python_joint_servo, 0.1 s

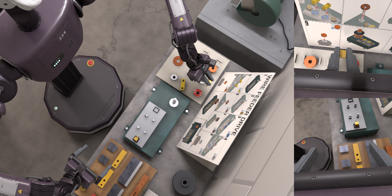R joints 57 79 -50 107 -72 35 -142, 445 -243 203, 5 72 -69, 100 -7 0, 110. L joints 105 56 -121 99 -40 -22 -51, 638 288 122, 64 2 -76, 3 -100 0, 13. Torso joints 725. Base. Camera 633 -167 1401, -13 18 -97, 82 57 0
right.servo_j([0.992, 1.370, -0.878, 1.864, -1.256, 0.606, -2.482])
right.gripper.move(0.110)
left.servo_j([1.825, 0.975, -2.111, 1.729, -0.692, -0.384, -0.891])
left.gripper.move(0.013)
torso.move(0.725)
base.move(0.000, 0.000, 0.000)

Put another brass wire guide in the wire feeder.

left.servo_j([1.900, 0.964, -2.045, 1.823, -0.855, -0.394, -0.781])
left.gripper.move(0.000)
